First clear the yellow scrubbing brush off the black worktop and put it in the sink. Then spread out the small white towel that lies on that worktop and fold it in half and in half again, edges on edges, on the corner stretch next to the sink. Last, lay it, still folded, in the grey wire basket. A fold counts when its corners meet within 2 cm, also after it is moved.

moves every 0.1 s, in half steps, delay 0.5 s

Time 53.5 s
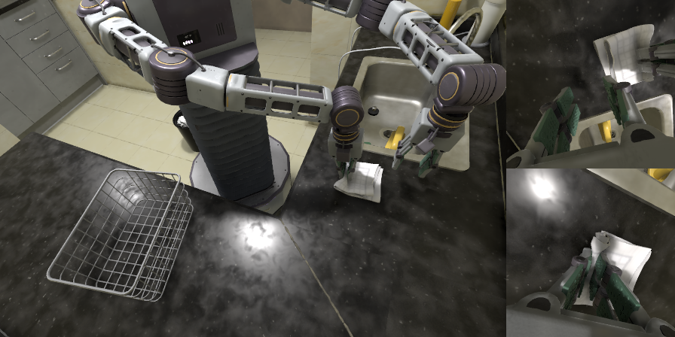C552 R545659360514599494592485463009e440579382 L580642350490599504410489542050e575586448

R497492502499500498500
R498480501497500495500
R502460499496500491500
R502438499496500486500
R497416495495500484500
R491406494494500483500
R482402490495502484500
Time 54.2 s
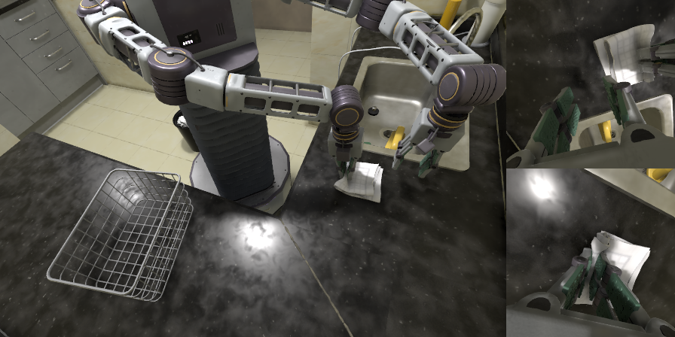C552 R545658360516599493591483463008e439578381 L580642350490599504410489542050e575586448

R470404486496506486500
R449414481496514491500
R431424475498520494500
R416432474499524498500
R409436471500526500500
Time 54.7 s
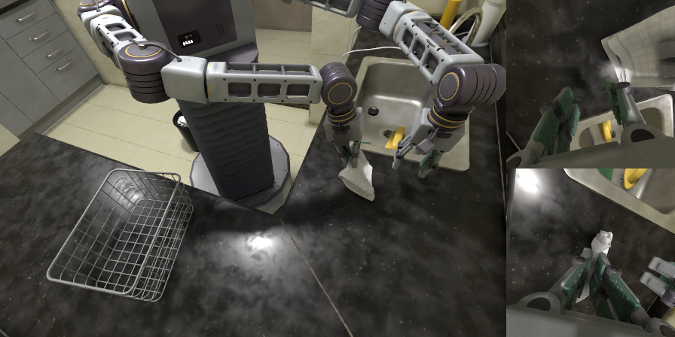C552 R545638358529595488588469464008e428567372 L580642350490599504410489542050e575586448

R407436470500528500500e428456480
R407438470501530502500e429456487
R405436471501530502500
R404438470501530502500
R403446468501530502500
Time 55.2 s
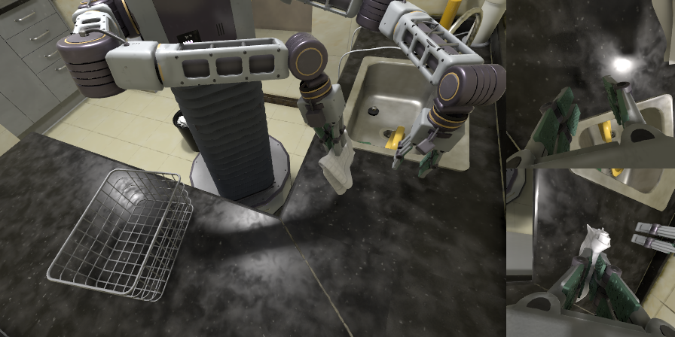C552 R527619352531593480579463451008e409555363 L580642350490599504410489542050e575586448

R401456465501528502500
R398468461499528503500
R394480459499528503500
R392488458501528502500
R391492457500528500500e418496510
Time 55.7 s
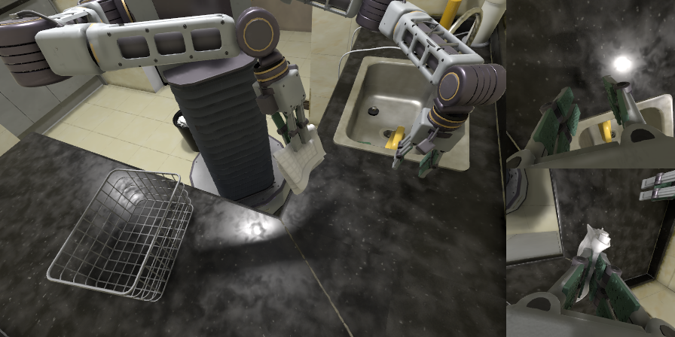C552 R503603345525593473563463432008e388544360 L580642350490599504410489542050e575586448

R391492457500526500500
R391490457501526502500
R391490457501528502500
R393490457498528501500
R393492457498526501500
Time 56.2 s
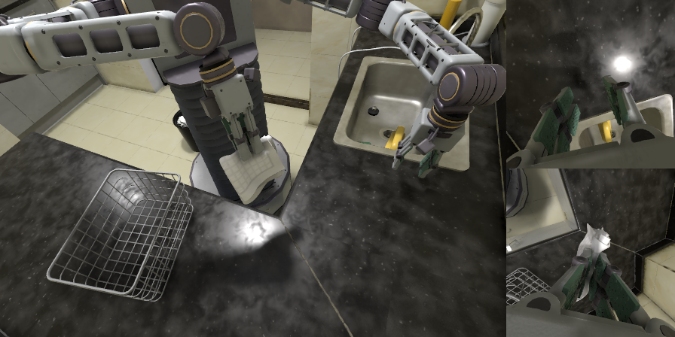C552 R477598334518593468545463419008e366542362 L580642350490599504410489542050e575586448

R394492459501526502500e437508524
R392490458501528502500e441508527
R394488459500528500500e442512528
R393490460498526501500e445516529
R392490458498526501500e454512528
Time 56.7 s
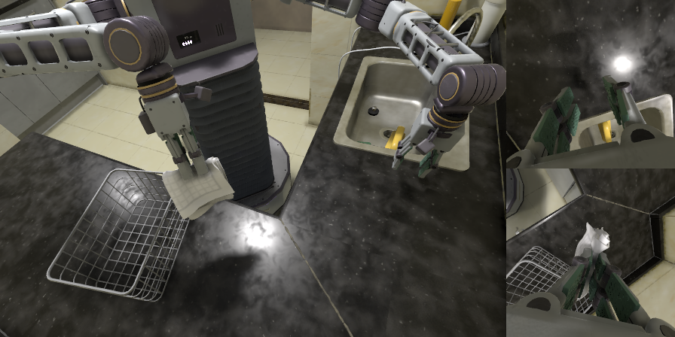C552 R449596323511593464526463411008e345544367 L580642350490599504410489542050e575586448

R394490459500526500500
R396490458500528500500
R400490460498526501500
R408490465498524501500
R429492475498518501500
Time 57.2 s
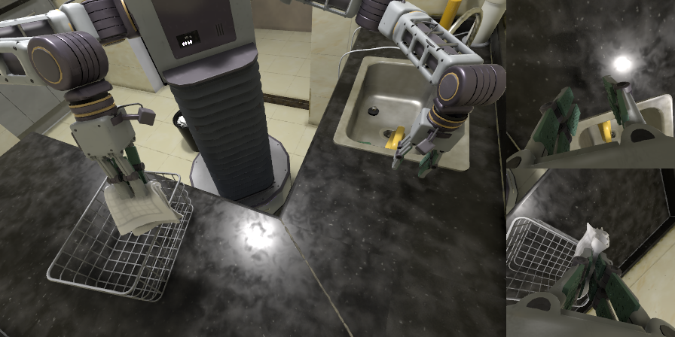C552 R421595313502593463504463407007e328547376 L580642350490599504410489542050e575586448

R454494485500512500500
R477494494
hold
hold
R502496503498502501500
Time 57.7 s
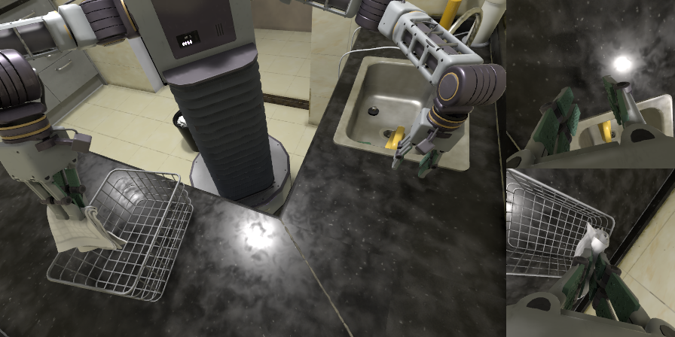C552 R397593303495593463485463408007e319551383 L579642350490599504410489542050e575586448

hold
hold
hold
hold
R501498502
